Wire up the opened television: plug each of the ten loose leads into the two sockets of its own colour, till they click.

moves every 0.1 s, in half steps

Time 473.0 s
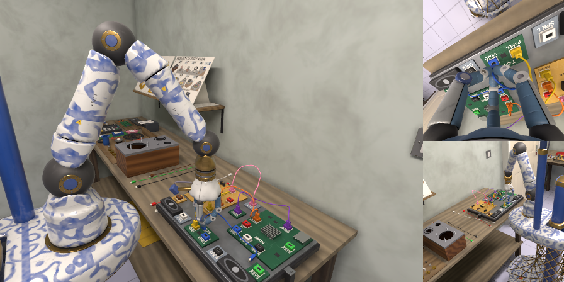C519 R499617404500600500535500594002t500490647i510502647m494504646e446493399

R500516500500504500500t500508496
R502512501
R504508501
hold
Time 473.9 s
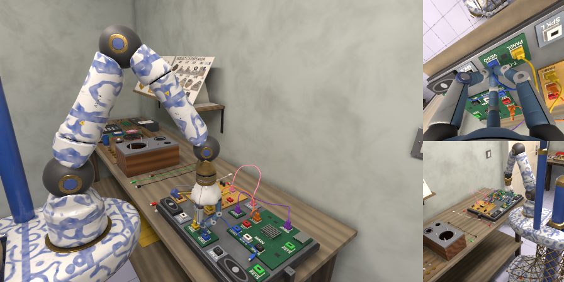C519 R499621404500600500537500593002t500490647i510503647m494504646e449494400

hold
R495500507486500493500
R493502514472502483500
R493500519468502482500e463506572
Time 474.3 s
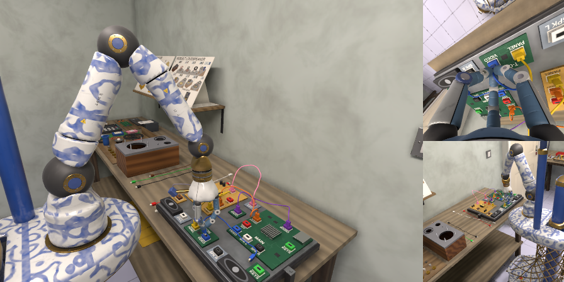C519 R498621405507599487538509592002t500490647i510503647m494504646e446494405

R495500515472502483500e466510571
R497500509483502489500e478508543
hold
R501500498498500499500
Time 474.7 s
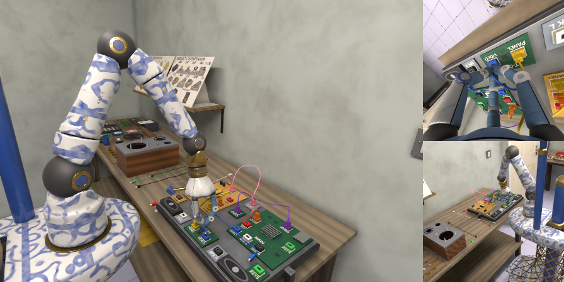C519 R498621407513596476540517590002t500490647i510503647m494504646e441496415

hold
hold
hold
R503502499
hold
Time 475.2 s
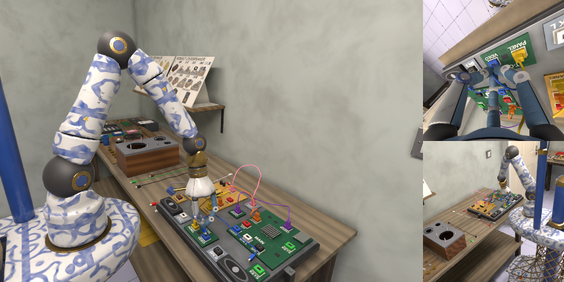C519 R498621406513596476540517590002t500490647i510503647m494504646e441496415

R504502499
R503504499
R503504499
hold
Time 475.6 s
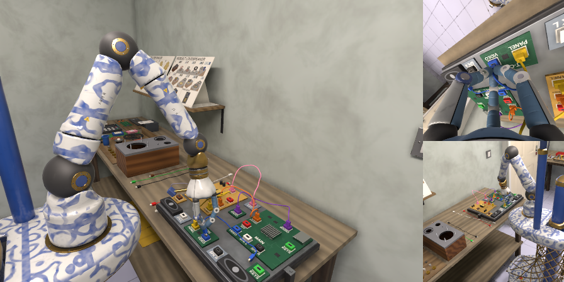C519 R499622406513596476540517590002t500490647i510503647m494504646e442497416

R500502500
R499502502
R499502502500502500500t500502500
R499502504500508500500t500503499
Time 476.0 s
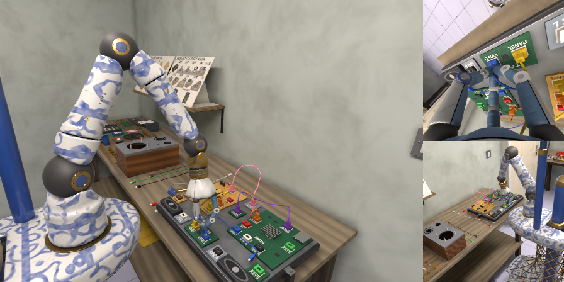C519 R499622406513596476540517590002t500490647i510503647m494504646e442497416

R499502504500514500500t500504498
R499502504500512500500t500506497
R499502502500508500500t500508496
R500502500t500509496
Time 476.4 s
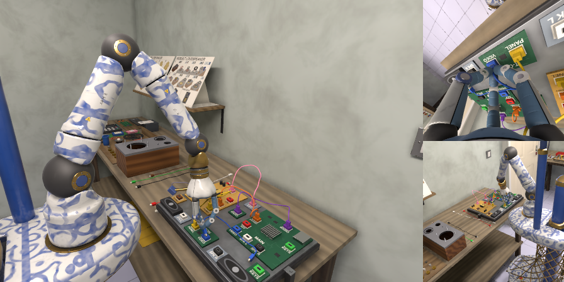C519 R498623407511596475547517586002t500490647i510502648m494504646e442497417

R503504499504500501500t500511495
R504504495511500506500t500512494
R505502491519500513500t500513494
R508502490524498515500t500513493
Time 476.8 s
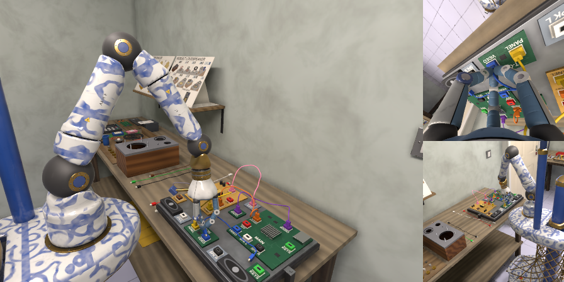C519 R499623406506598481547514587001t500492647i510503647m494504646e446497413

R510502489526498516500
R510504489526498516500
R509504488526498516500t500512493
R508504490526498516500
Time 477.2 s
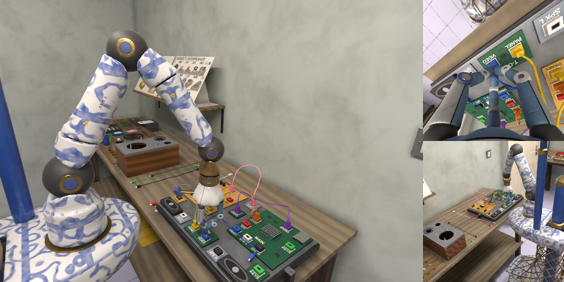C519 R500623404494600499545503589001t500492647i510504647m494505646e453497402

R507504492523498513500t500511494
R501504498505500498500t500510494
R496504505485500482500
R495504507485500484500
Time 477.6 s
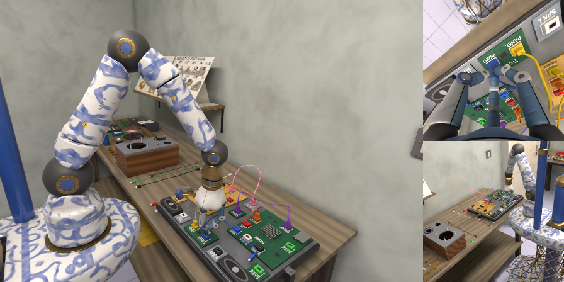C519 R500623404496600503545500589001t500492646i510504647m494505646e453496400

R499504502t500509495
Ri495493497
hold
Rt500509496
